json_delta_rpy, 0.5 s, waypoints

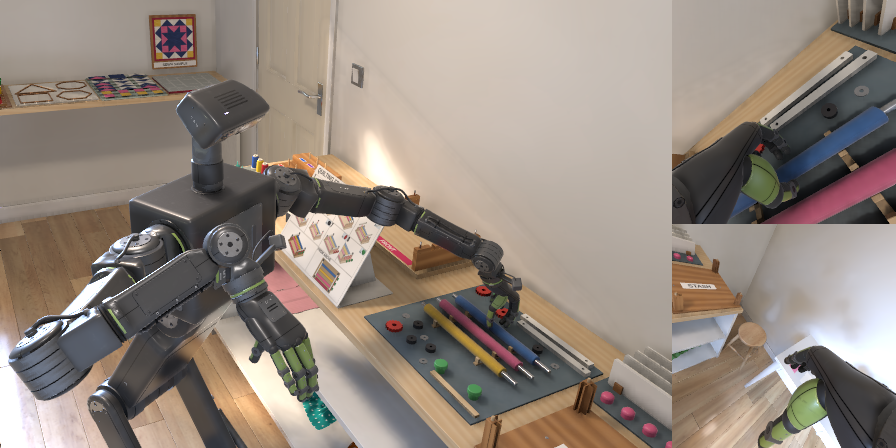R 402 -269 1171, 0 0 -100, 100 -8 0, 96, tips 15 -12 123, 21 106 124, 4 106 125, -13 107 122, -28 104 102. L 533 569 845, -9 -16 -98, -49 -85 18, 37, tips 15 -21 124, 24 -73 126, 6 -73 126, -10 -41 66, -22 -39 59. Base. Camera 881 -981 1857, -44 78 -44, 86 51 6

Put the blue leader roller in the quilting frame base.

{"right": {"position": {"x": -0.6, "y": 0.1, "z": 0.2}, "thumb": {"thumb_x": 0.0, "thumb_y": 0.1, "thumb_z": 0.0}}, "left": {"position": {"x": 0.0, "y": -0.2, "z": -12.2}, "rotation": {"roll": 0.1, "pitch": -0.1, "yaw": 0.0}, "grip": 0.32, "thumb": {"thumb_x": 0.0, "thumb_y": -6.0, "thumb_z": 0.0}, "index": {"index_x": 0.0, "index_y": 5.0, "index_z": 0.0}, "middle": {"middle_x": 0.0, "middle_y": 6.0, "middle_z": 0.0}, "ring": {"ring_x": 0.0, "ring_y": 0.0, "ring_z": 0.2}, "little": {"little_x": 0.2, "little_y": 0.0, "little_z": 0.0}}}
